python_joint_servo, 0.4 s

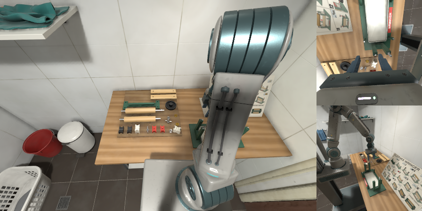R joints -16 18 -38 127 19 40 53, 421 -106 994, 0 2 -100, -100 -3 0, 54. Torso joints 562. Base. Camera -1 152 1567, 62 1 -78, 2 -100 0
arm.servo_j([-0.279, 0.315, -0.656, 2.223, 0.332, 0.704, 0.925])
arm.gripper.move(0.054)
torso.move(0.562)
base.move(0.000, 0.000, 0.000)

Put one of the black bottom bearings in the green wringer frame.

arm.servo_j([-0.510, 0.245, -0.599, 2.292, 0.316, 0.676, 1.205])
